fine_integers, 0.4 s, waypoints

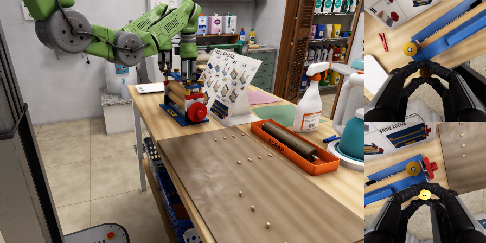R 534 10 192, 0 0 -100, -30 -96 0, 0, tips 19 -6 146, 18 1 145, -18 3 146, -18 -5 146. L 524 263 192, 0 -1 -100, -52 -86 1, 0, tips 19 5 147, 18 -6 147, -18 -3 146, -18 5 146. Base. Camera 147 -877 443, 34 85 -40, 93 -38 -1
53372,1039,19231,31024,-4689,17,0,1875,-564,14601,1842,101,14548,-1842,321,14554,-1842,-504,14577,52404,26336,19169,30183,-8374,51,0,1918,545,14665,1842,-598,14666,-1842,-294,14556,-1842,468,14568,0,0,0

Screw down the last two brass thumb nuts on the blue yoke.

53390,1050,19228,26040,-17551,31,0,1804,418,14164,1842,-1028,13922,-1842,-893,13949,-1842,824,13954,52356,26299,19152,23674,-20609,54,17,1845,-415,14205,1842,888,14004,-1842,875,13959,-1842,-802,13987,-15,-1,0
